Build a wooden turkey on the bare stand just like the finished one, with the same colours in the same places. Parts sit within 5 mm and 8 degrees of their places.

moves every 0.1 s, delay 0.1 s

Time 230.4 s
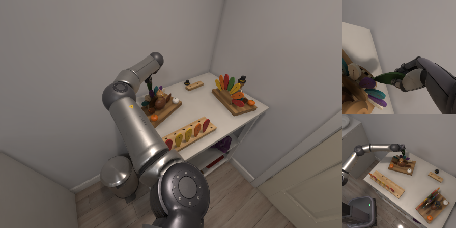C545 R467603421514595527421494561001t512532604i519545605m505545605r491537546e462558325 E422545

hold
hold
R500499498
Rt503514495
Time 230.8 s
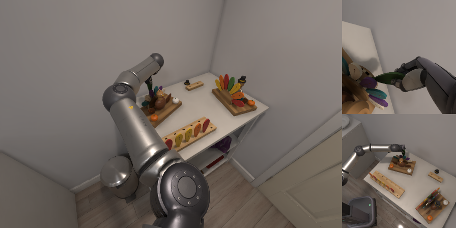C545 R467604421514595527421494561001t512532604i519545605m505545605r491537546e462559325 E422545

hold
R500500499
R500501499499500500500
R500503499499499499500
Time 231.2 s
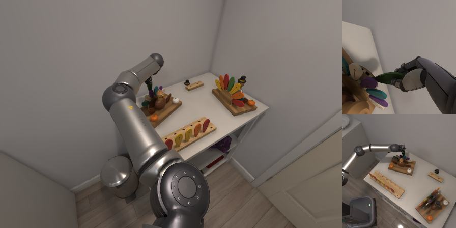C545 R467604421514595527421494561001t512531604i519545605m505545605r491537546e462559325 E422545

R500505499499499499500
R500507499
R500507498
R500506498
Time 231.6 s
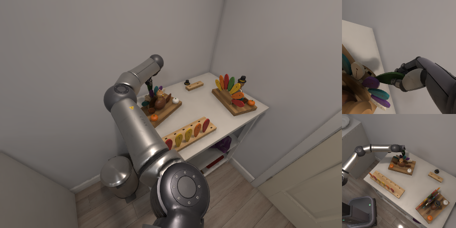C545 R467606421514595526420496560001t512531604i519545605m505545605r491537546e462560326 E422545

hold
R500501499
hold
hold
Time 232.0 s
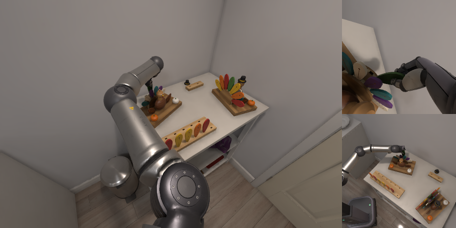C545 R467608421514595526420496560001t512531604i519545605m505545605r491537546e462561326 E422545

hold
Rt501507498i499495498m500496498
Rt501500500i500499500m500499500
Rt500499500i500502500m500502500
Rt500498500i500503500m500503500
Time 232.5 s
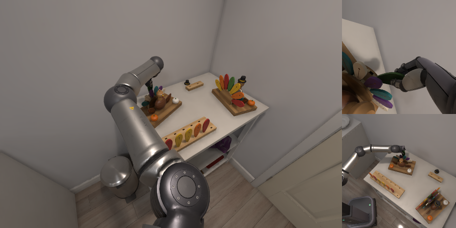C545 R467608421514595526420496560003t512530604i520546606m505545605r491537546e462561326 E422545

Rt500497500i500504500m500504500
Rt500494500i500508500m500508500r500499502
Rt500496500r500498505
Rr500498505
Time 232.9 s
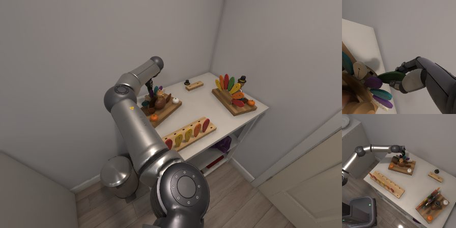C545 R467608421514595526420496560014t512526604i520552606m505552605r491536548e462561326 E422545

Rr500498505
Rr500499504
Rr500500503
Rr500500502
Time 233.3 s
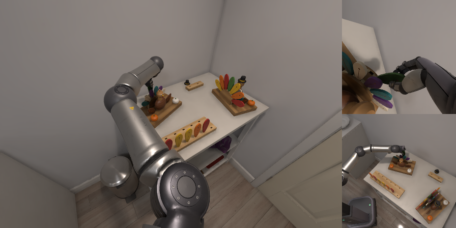C545 R467608421514595526420496560018t512524604i520555606m505555605r492534554e462561326 E422545

R499492498
R499479496
R504466490499501501500
R514457482497502502500e499479492
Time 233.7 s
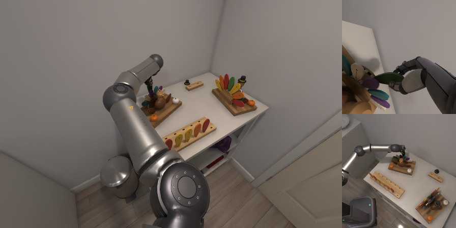C545 R466604420514596526420495560018t512524604i520555606m505555605r492534555e462559325 E422545

R526456474495504503500e499477491
R538462467493505504500e502476492
R546471463493506505500e505476494
R551479461492506506500e508478495
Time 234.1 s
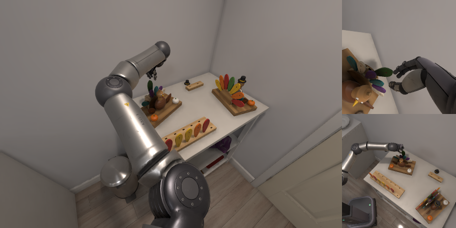C545 R476590411511597520423496564018t512524604i520555606m505555605r492534555e461551322 E422545

R554485460492506507500e512480498
R555491459491507507500e515483502
R556498460491507507500e518486505
R555503460490507507500e522489508
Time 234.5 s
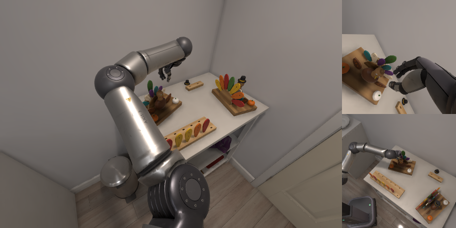C545 R494585397504599510429496570018t512524604i520555606m505555605r492534555e465544321 E422545

R555508461491507508500e526492511
R554512461491508508500e528495513
R554517461491507508500e531499515
R553520462492507508500e534502517
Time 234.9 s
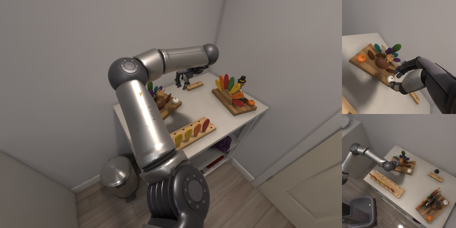C545 R513588384495600499436498577018t512524604i520555606m505555605r492534555e472540324 E422545

R552524463492507508500e537506518
R550528465493507507500e540508517
R548532466494506507500e544506514
R545536467495505506500e546509513
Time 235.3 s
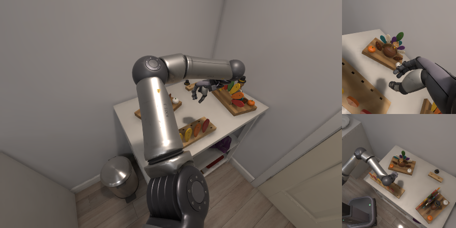C545 R531597371485598491443499582018t512524604i520555606m505555605r492534555e485542330 E422545

R537536473496504505500
R524535482497502503500
R511526491498501501500
hold
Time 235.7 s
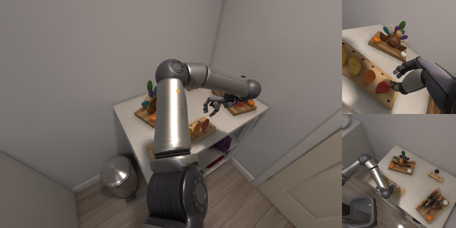C545 R543610362478597487447499585018t512524604i520555606m505555605r492534555e498545334 E422545

R499504498
hold
R499499499500500500500
hold
R499506500
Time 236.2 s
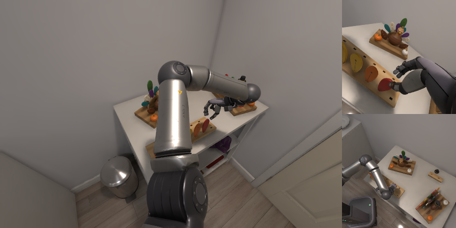C545 R544612362478597486447500585018t512524604i520555606m505555605r492534555e500547335 E422545

R499517500
R499525500500499500500
R499524500
R499517499
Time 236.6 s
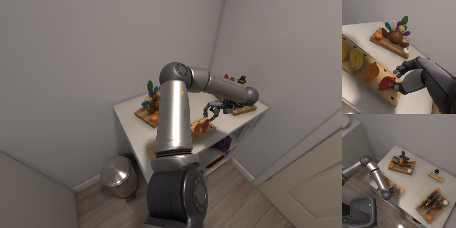C545 R544617362478597486447500584018t512524604i520555606m505555605r492534555e502548335 E422545

R499508499
hold
R499500499
hold
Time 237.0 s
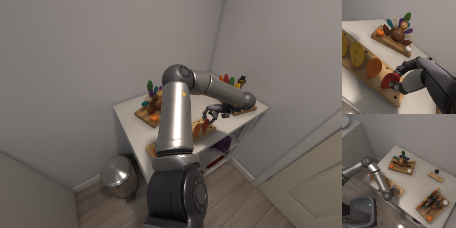C545 R544621362478597486446500584018t512524604i520555606m505555605r492534555e503550336 E422545

hold
hold
hold
R498499500
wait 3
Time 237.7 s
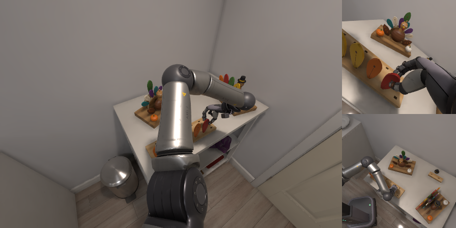C545 R544622362478597486446500584018t512524604i520555606m505555605r492534555e503550336 E422545

Rt501504500i500495500m500496500
Rt501505500i500494500m500495500
Ri500494500m500495500
Rt500504500i500494500m500495500
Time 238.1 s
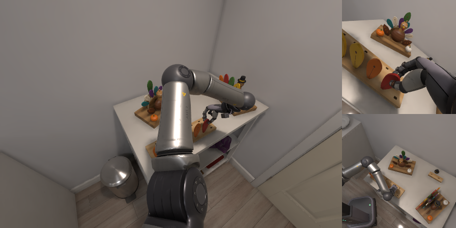C545 R544622362478597486446500584010t513528604i520550606m505551605r492534555e503550336 E422545

Rt500504500i500494500m500495500
Rt500504500i500493499m500495500
Rt500499500i500497499m500494499
R499500499t500506498i499496498m500498498
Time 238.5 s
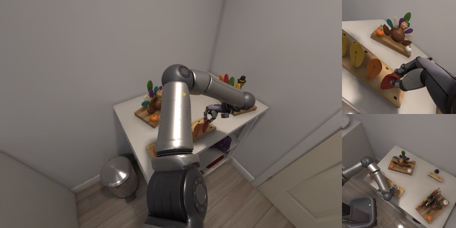C545 R544622362478597486446500584003t513530605i520545606m505546606r492534555e503550336 E422545

Rt501513495i499495498m500497497r500500498
Rt502519493i498493497m500495497
Rt502517494r500500497
Rt502515494i498492497m499493497
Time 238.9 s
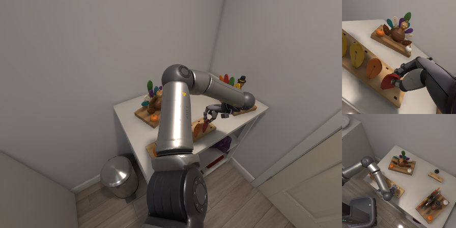C545 R543622362478597486446500584001t513532604i520545606m506546605r492534553e503550336 E422545

R499497499r500500498
R499488499r500500498
R497477500501500499500
R485471503502499497500r500500498
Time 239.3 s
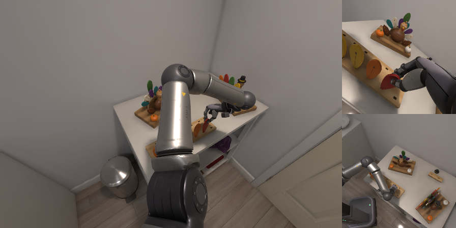C545 R543620362478597486446500584001t513531604i520545606m505546605r492534551e502549336 E422545

R469472507504498494500
R452477512506497491500r500501498
R440481515507496489500e441477475
R434486516509496488500e436483470
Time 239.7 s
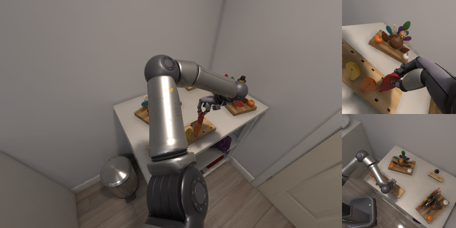C545 R535612365484598490445500583001t513532604i520545606m505546605r492534549e492542331 E422545

R432489516510495487500e435489465
R432491514511495486500r500501499e436494460
R432492512512495485500e438500455
R431494510513495484500e440507451
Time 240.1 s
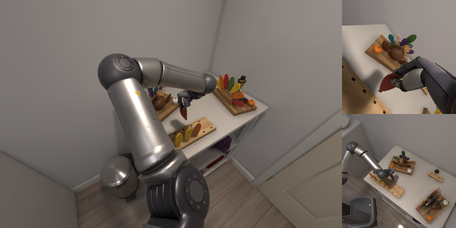C545 R510607372503600503439499580001t513532604i520545606m505546605r492535548e470537319 E422545

R430496508513494484500e443514447
R430497506514494484500e448520445
R431499504514494484500e454525443
R431501501515494485500e460530442
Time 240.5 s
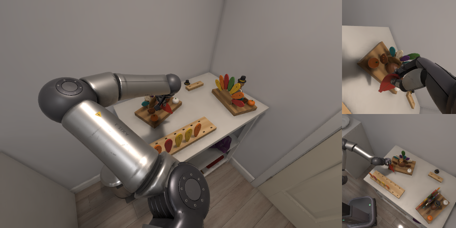C545 R489606375519597517435499576001t513532604i520545606m505546605r492536547e449540301 E422545

R431503499515494485500
R431505496515494486500
R431507495515494486500
R432510494515494487500
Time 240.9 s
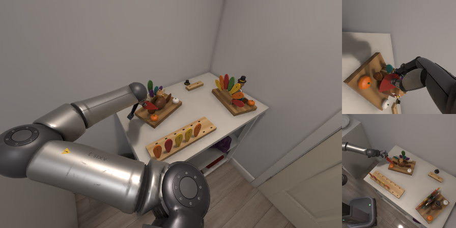C545 R465606376535587536429499571001t513532604i520545606m505546605r492536547e437551281 E422545

R434515495515494487500
R441523501514495488500
R451530511513495489500
R476533524512496491500
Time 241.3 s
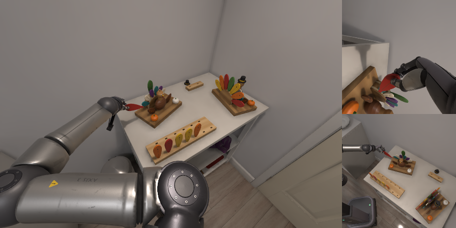C545 R440613377546570554424499565001t513532604i520545606m505546605r492536547e433563267 E422545

R501532534510496493500
R516524534507497495500
R519515527
R513506515502499499500
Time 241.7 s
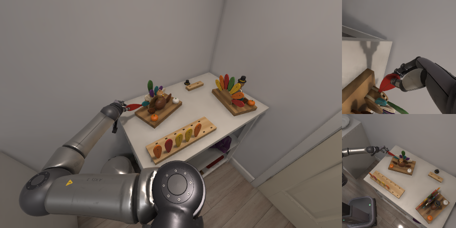C545 R439623388549560563421499562001t513532604i520545606m505546605r492536547e432580272 E422545

hold
hold
hold
hold
hold
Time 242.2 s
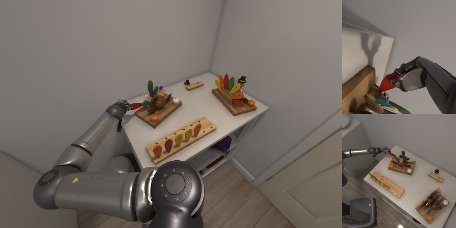C545 R442624390549559564421499561001t513532604i520545606m505546605r492536547e433585276 E422545

hold
R502499498
Rt503514495i497491496r500501499
R501499499
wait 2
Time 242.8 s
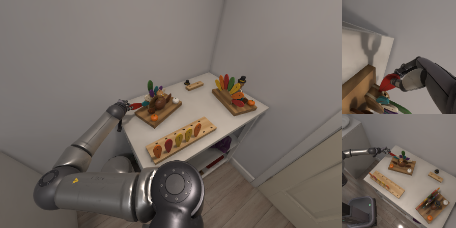C545 R442624390549559564421499561001t513531604i519545606m505546605r492536547e433585276 E422545

hold
R501499500502499502500
R501499501504498504500
R502499501503498504500
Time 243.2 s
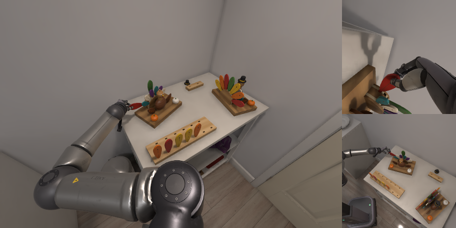C545 R442624390549559564421498561001t513531604i519545605m505545605r492537546e433586276 E422545

R501499501
R501499501
R502500501
R503500502
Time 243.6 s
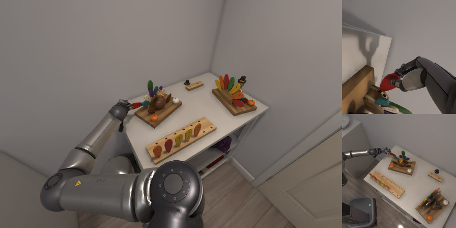C545 R442624391545559567420494560001t513531604i519545605m505545605r492537546e434589276 E422545

R504500503
R505502505
R507503506
R507503507
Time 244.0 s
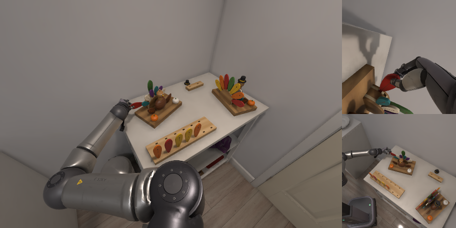C545 R443625392545559567420494560001t513531604i519545605m505545605r492537546e434590277 E422545

R507502506
R505501504
hold
hold
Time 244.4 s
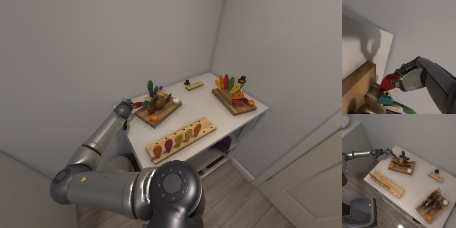C545 R445626395545559567420494560001t513531604i519545605m505545605r492537546e435592280 E422545

Rt502515494i499492497
hold
Rt501511496i499494498m500495498
Rt500504499i499498499m500498499
Rt500499500i499500500m500501500
Rt500498500i499502500m500502500
Rt500497500i500503500m500503500
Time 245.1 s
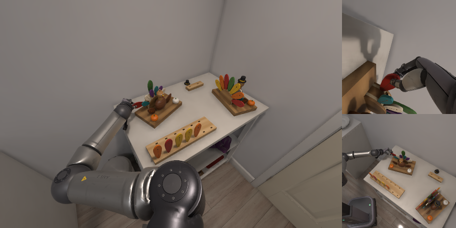C545 R446626395545559567420494560003t513530604i519546606m505546605r492537546e435592280 E422545

Rt500496500i500504500m500504500
Rt500494500i501508500m500507500r500499504
Rt500496500r500497505
Rr500498506
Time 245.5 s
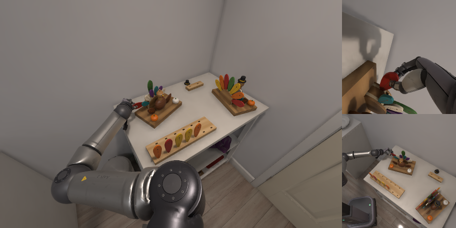C545 R446626395545559567420494560012t513526604i519551606m505551605r492536547e435592280 E422545

R500499499r500499505
hold
Rr500500502
R499498497
R494492489r500500501
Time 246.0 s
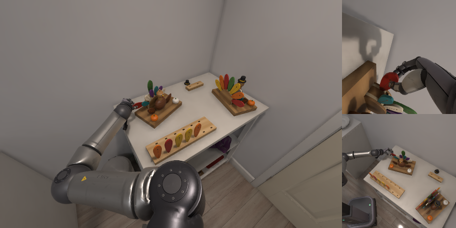C545 R445626395545559567420494560019t513524604i519555606m505555605r492534555e435592280 E422545

R491485482500500501500
R508476483496501504500
R532471491491503507500
R554470499487505510500
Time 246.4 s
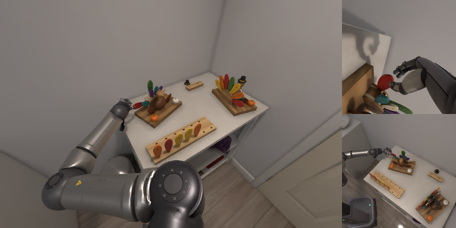C545 R443623392545559567420493560019t513524604i519555606m505555605r492534555e434589276 E422545

R564473502484506512500
R565477499483506513500
R564480494483506514500
R562483489483506515500
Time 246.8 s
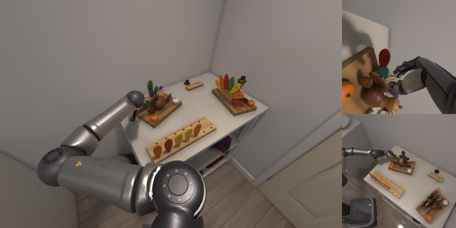C545 R464613391539576551425494566019t513524604i519555606m505555605r492534555e434576287 E422545

R560485485483506516500
R558488482483506516500e527465543
R556490480483506516500e531470542
R554491477483506516500e535473540
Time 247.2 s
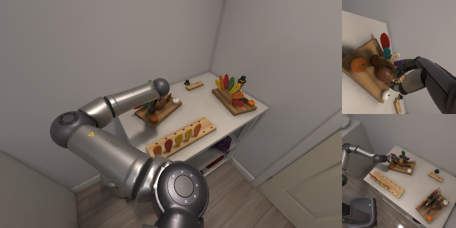C545 R485609386526591532431495572019t513524604i519555606m505555605r492534555e442561303 E422545

R553493474484506516500e539476539
R553494470484506516500e543479537
R554496467485506517500e547484537
R555498464485506517500e551489536
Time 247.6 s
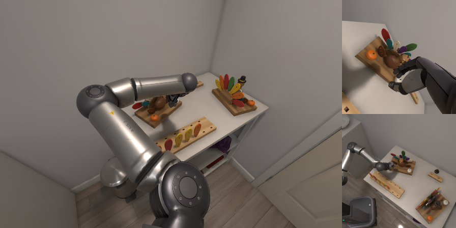C545 R503606377509599511437497578019t513524604i519555606m505555605r492534555e454552317 E422545

R556499462486506517500e557487533
R555502460487506516500e563481526
R551506460488505514500e566478518
R538515468491503510500e555484511
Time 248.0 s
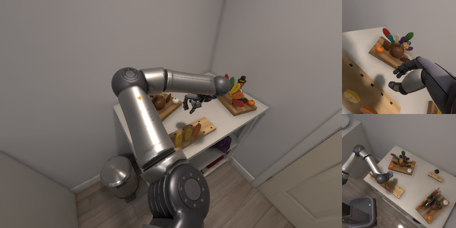C545 R522606363488599494444498583019t513524604i519555606m505555605r492534555e474547328 E422545

R524520479495502506500e537495508
R510516491e519501505
hold
hold
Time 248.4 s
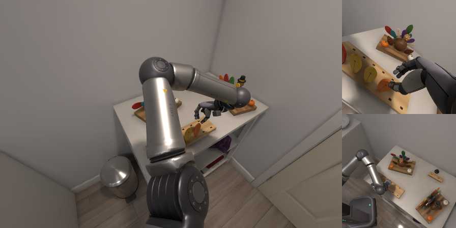C545 R532612355478597487447499585019t513524604i519555606m505555605r492534555e489543332 E422545

R499499499
hold
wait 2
R498499499
hold
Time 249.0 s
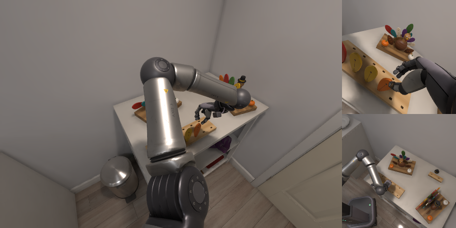C545 R532612355478597487447500585019t513524604i519555606m505555605r492534555e489543332 E422545

hold
R499500500
hold
hold
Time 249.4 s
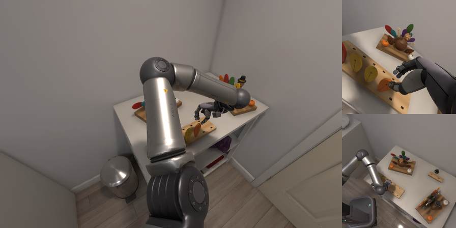C545 R532612355478597487447500585019t513524604i519555606m505555605r492534555e489543332 E422545

R499499499
R499505499
R499516499499499500500
R499524499
R499524499
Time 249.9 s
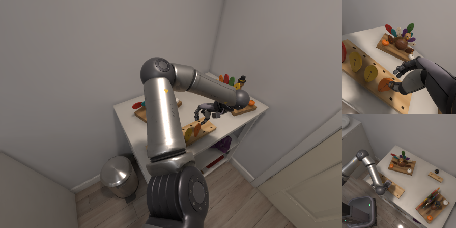C545 R532613355478597487447500585019t513524604i519555606m505555605r492534555e490544332 E422545

R499517499
R499508499
hold
hold
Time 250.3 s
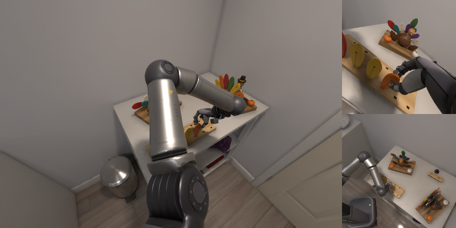C545 R532621355478597486446500584019t513524604i519555606m505555605r492534555e492546333 E422545

hold
Rt500504500i501493499m500495500
hold
Rt500504500i500494500m500495500
Rt500504500i500495500m500495500
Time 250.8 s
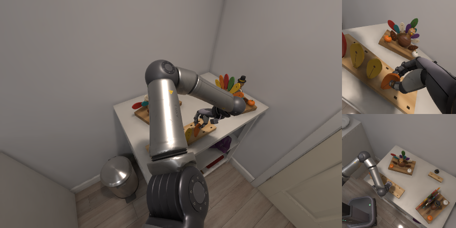C545 R532621355478597486446500584011t513527604i520549605m505550605r492534555e492546333 E422545

Rt500504500i500495500m500495500
Rt500504500i500494500m500494500
Rt499500500i499497500m500498500
Rt500506498i499497498m500498498r500500499
